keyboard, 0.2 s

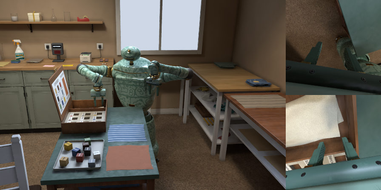R -336 741 1868, 1 100 0, 100 -1 10, 44. L 88 643 1857, 0 100 1, -85 0 53, 56. Base. Camera 834, 0 33 94, 100 -1 0

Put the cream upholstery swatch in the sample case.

R> d5 s2 q1 B 2 5 -1.1
